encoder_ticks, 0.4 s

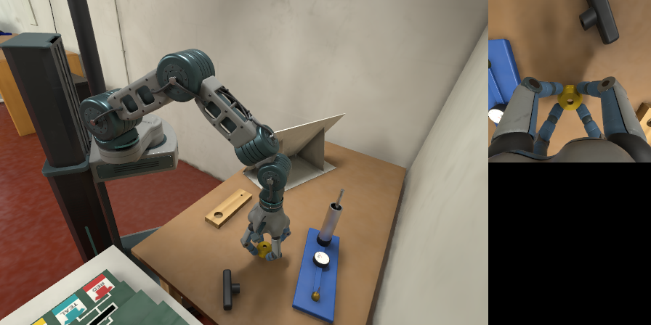R joints 115 -72 52 85 1 41 -130, 323 -469 787, 2 -4 -100, 7 100 -4, 42, tips 0 -30 157, 31 0 157, 0 31 157, -30 0 157. Torso joints 587. Base. Camera 34 -854 1372, 38 75 -54, 91 -41 8
3357,1230,2635,3019,2060,2511,568,42,0,-30,157,31,0,157,0,31,157,-30,0,157,587,0,0,2048

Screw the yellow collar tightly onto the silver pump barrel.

3395,1131,2494,3044,2101,2492,453,27,0,-24,155,23,0,155,0,23,154,-20,0,155,587,0,0,2048
